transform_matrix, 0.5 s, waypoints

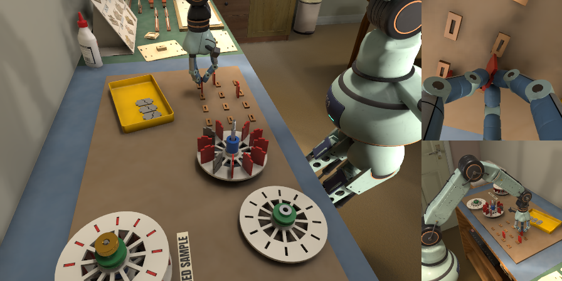R 506 30 64, -1 0 -100, 100 6 -1, 6, tips 0 -12 147, 7 5 147, -10 7 146. Base. Camera 444 801 487, 3 -75 -66, -100 -4 0
matrix: -0.058 0.998 -0.006 0.506 0.998 0.058 0.003 0.030 0.003 -0.006 -1.000 0.064; gripper: 0.006; thumb: 0.000 -0.012 0.147; index: 0.007 0.005 0.147; middle: -0.010 0.007 0.146
base: 0.000 0.000 0.000

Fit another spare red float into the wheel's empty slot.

matrix: -0.058 0.998 -0.006 0.505 0.998 0.058 0.003 0.032 0.003 -0.006 -1.000 0.075; gripper: 0.000; thumb: 0.000 0.004 0.139; index: -0.007 -0.005 0.136; middle: 0.008 -0.005 0.136
